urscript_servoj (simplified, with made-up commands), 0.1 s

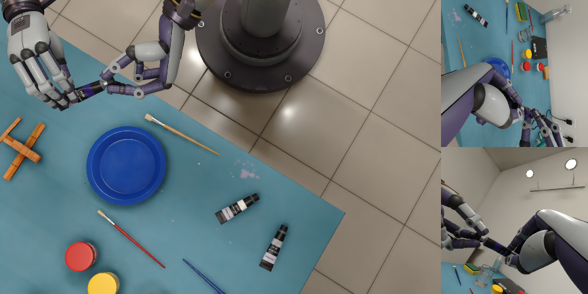R joints -3 57 84 -70 -61 35, 709 16 993, 36 79 -50, 35 38 86, 3, tips 16 38 137, 23 58 138, 6 58 138, -12 56 133. L joints -23 35 101 66 -28 57, 646 61 995, 83 -55 -10, -33 -61 72, 7, tips 17 -37 137, 23 -61 138, 5 -60 138, -11 -28 71. Camera 716 344 1683, -13 -10 -99, -61 79 0
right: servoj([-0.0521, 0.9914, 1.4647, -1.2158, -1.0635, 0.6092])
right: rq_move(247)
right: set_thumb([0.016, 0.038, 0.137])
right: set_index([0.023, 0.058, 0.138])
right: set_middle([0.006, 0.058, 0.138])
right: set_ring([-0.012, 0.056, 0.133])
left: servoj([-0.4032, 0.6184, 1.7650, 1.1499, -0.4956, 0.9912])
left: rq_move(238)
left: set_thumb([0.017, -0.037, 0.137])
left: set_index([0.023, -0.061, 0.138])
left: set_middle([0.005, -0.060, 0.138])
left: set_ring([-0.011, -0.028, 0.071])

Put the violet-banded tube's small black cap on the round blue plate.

right: servoj([-0.0481, 0.9979, 1.4514, -1.2216, -1.0630, 0.6158])
right: rq_move(255)
right: set_thumb([0.016, 0.050, 0.134])
right: set_index([0.022, 0.049, 0.135])
right: set_middle([0.005, 0.056, 0.137])
right: set_ring([-0.012, 0.053, 0.131])
left: servoj([-0.4039, 0.5989, 1.8039, 1.1193, -0.5045, 1.0241])
left: rq_move(255)
left: set_thumb([0.016, -0.046, 0.134])
left: set_index([0.023, -0.055, 0.136])
left: set_middle([0.005, -0.054, 0.135])
left: set_ring([-0.011, -0.028, 0.070])
